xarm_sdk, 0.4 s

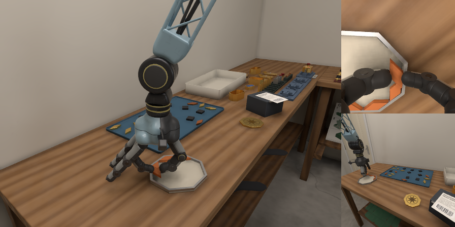R 719 216 34, 7 2 -100, 91 41 7, 13, tips 0 -21 159, 30 118 163, 0 15 161, -30 116 165. Camera 515 715 445, 28 -87 -41, -96 -30 -2
arm.set_servo_cartesian([719.3, 215.9, 34.4, 176.0, 0.5, 114.2])
arm.set_gripper_position(71)
arm.move_thumb(0.0, -21.3, 158.6)
arm.move_index(30.3, 118.3, 162.7)
arm.move_middle(0.0, 14.8, 160.5)
arm.move_ring(-30.3, 115.9, 164.6)

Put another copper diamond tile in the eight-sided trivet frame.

arm.set_servo_cartesian([718.8, 220.3, 31.8, 175.6, 0.1, 113.8])
arm.set_gripper_position(0)
arm.move_thumb(0.0, -18.5, 157.4)
arm.move_index(30.3, 118.1, 163.0)
arm.move_middle(0.0, 10.8, 158.7)
arm.move_ring(-30.3, 118.2, 163.1)
